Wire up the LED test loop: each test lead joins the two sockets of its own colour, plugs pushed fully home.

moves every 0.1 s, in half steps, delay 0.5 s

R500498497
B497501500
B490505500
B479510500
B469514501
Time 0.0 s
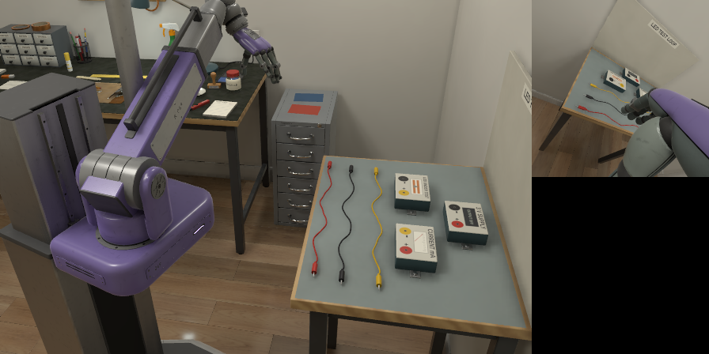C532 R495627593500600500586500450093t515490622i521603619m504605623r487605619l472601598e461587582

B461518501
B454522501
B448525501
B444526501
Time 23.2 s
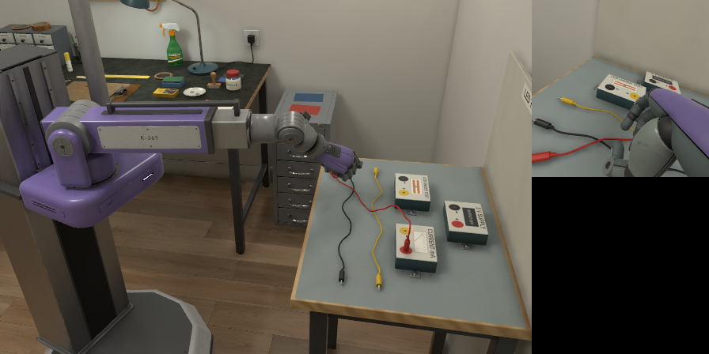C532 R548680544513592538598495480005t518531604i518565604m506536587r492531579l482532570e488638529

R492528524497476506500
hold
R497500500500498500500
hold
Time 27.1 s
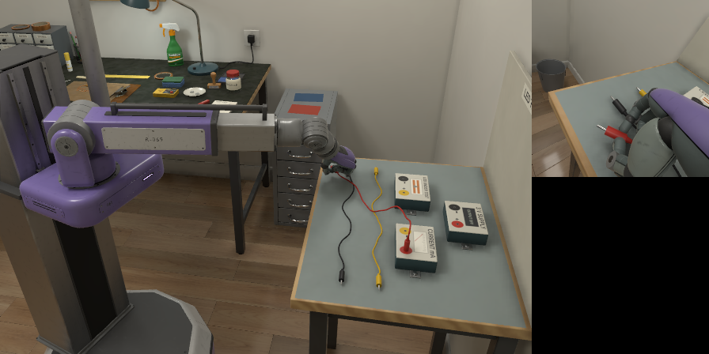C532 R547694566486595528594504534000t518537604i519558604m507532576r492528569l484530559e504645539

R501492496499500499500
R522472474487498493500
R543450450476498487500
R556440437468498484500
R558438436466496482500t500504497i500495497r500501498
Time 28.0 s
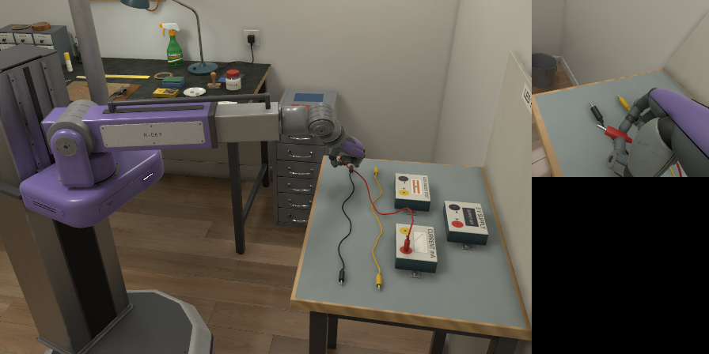C532 R554684558492598517594502534000t518537604i519559604m507532572r492528566l483531558e507637538

R556440435466496482500i502491495
R559444435466496482500
R561454433465496481500
R564466430464496480500
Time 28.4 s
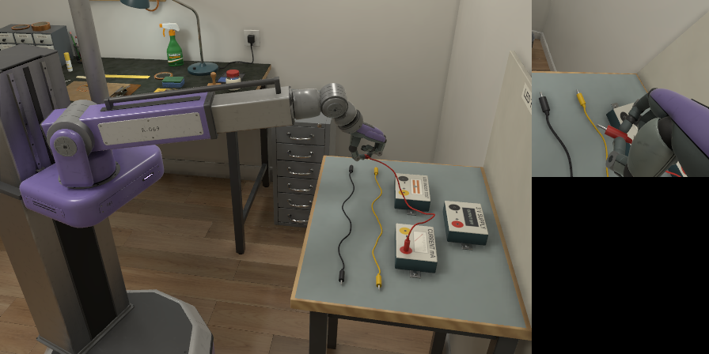C532 R567672544504600493593498537000t518537604i519558603m507533570r492529565l483531557e514626535

R564474428462496478500
R567480425461496477500
R567484425461496477500
R567486425459494478500
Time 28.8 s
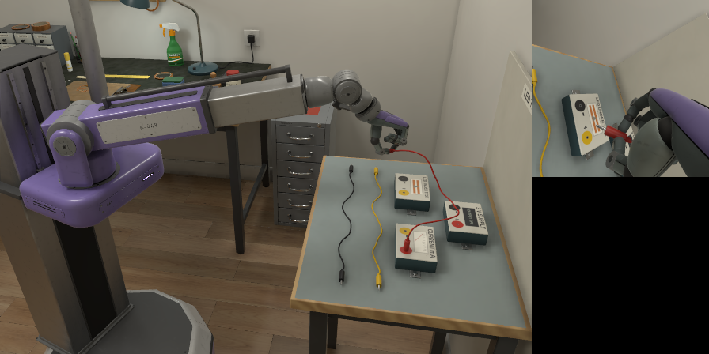C532 R580660530517594471591496540000t518537604i521558603m507533570r492528565l484531557e521617532

R566488428461494479500
R562494429462496478500
R552512442466496480500
R539532457471496481500
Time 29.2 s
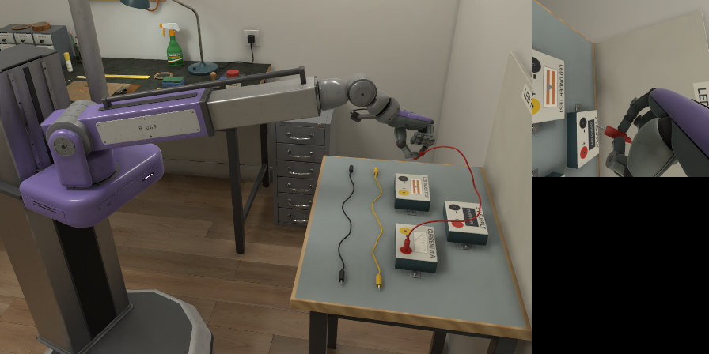C532 R595655514531579448589494544000t518537604i521558603m507533570r492528565l484531557e529617527

R523560472475496485500
R510578485479496487500
R502588493482498490500t501507495i500493496
R500586497483498491500t501504497i499496498
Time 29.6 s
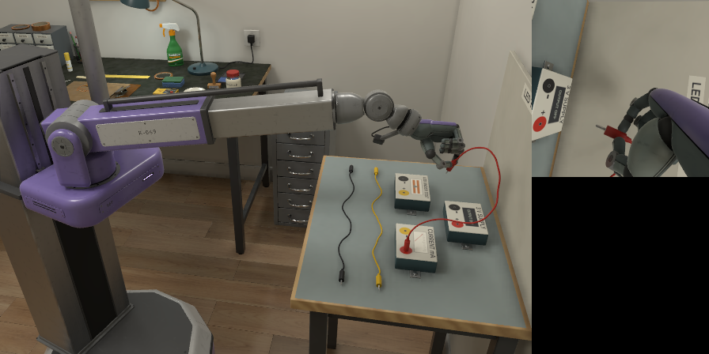C532 R609652498543558430587495549000t518537604i521558603m507533570r492528565l484531557e538623521

R500574497489498494500t501503498i499497499l500500501
R500558497493498496500m500500501r499501498
R499532499t500503497
R497512500
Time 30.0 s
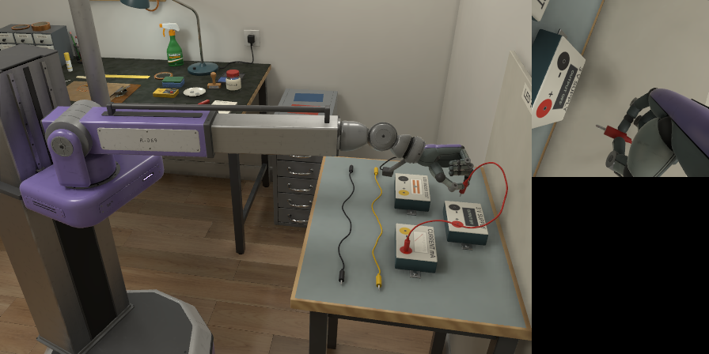C532 R614665493550540423585495552000t518537604i521558603m507533570r492528565l484531557e541639518

Rr500500499
hold
hold
hold
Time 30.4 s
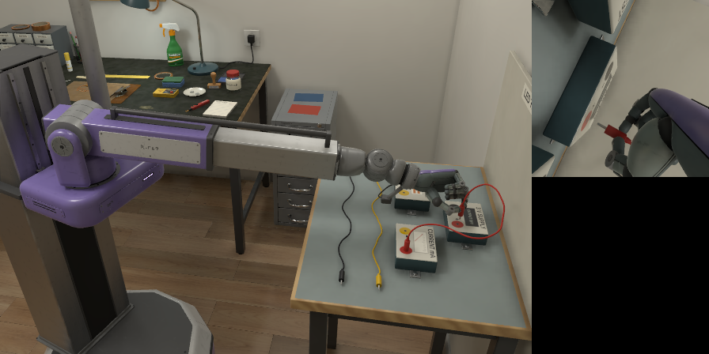C532 R615679492552532421584496553000t519537604i519559604m507533570r492529564l483531557e541657519

hold
hold
R497496500496500501500
R497496500491500503500
